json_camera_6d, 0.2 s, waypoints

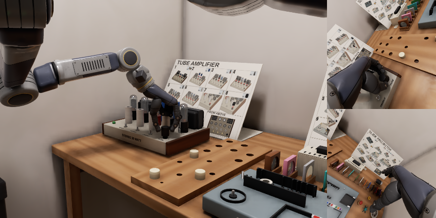R 401 -94 476, 0 98 22, 69 -15 71, 96, tips 15 -12 123, 21 106 124, 4 106 125, -13 107 122, -28 104 102. L 5 56 940, 0 98 21, -98 5 -22, 27, tips 16 -25 125, 24 -67 125, 7 -68 126, -10 -40 63, -22 -39 57. Base. Camera 342, 0 -98 -22
{"right": {"position": [0.401, -0.094, 0.476], "rotation": [-0.725, -0.151, 0.672, 0.689, -0.154, 0.709], "gripper": 0.096, "thumb": [0.015, -0.012, 0.123], "index": [0.021, 0.106, 0.124], "middle": [0.004, 0.106, 0.125], "ring": [-0.013, 0.107, 0.122], "little": [-0.028, 0.104, 0.102]}, "left": {"position": [0.005, 0.056, 0.940], "rotation": [0.221, 0.210, -0.952, -0.975, 0.047, -0.216], "gripper": 0.027, "thumb": [0.016, -0.025, 0.125], "index": [0.024, -0.067, 0.125], "middle": [0.007, -0.068, 0.126], "ring": [-0.010, -0.040, 0.063], "little": [-0.022, -0.039, 0.057]}, "base": [0.000, 0.000, 0.000]}

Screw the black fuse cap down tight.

{"right": {"position": [0.402, -0.094, 0.476], "rotation": [-0.725, -0.151, 0.672, 0.689, -0.155, 0.708], "gripper": 0.096, "thumb": [0.015, -0.012, 0.123], "index": [0.021, 0.106, 0.124], "middle": [0.004, 0.106, 0.125], "ring": [-0.013, 0.107, 0.122], "little": [-0.028, 0.104, 0.102]}, "left": {"position": [0.005, 0.056, 0.941], "rotation": [0.307, 0.205, -0.929, -0.952, 0.068, -0.299], "gripper": 0.016, "thumb": [0.015, -0.031, 0.125], "index": [0.023, -0.062, 0.125], "middle": [0.007, -0.062, 0.126], "ring": [-0.010, -0.040, 0.066], "little": [-0.021, -0.039, 0.060]}, "base": [0.000, 0.000, 0.000]}
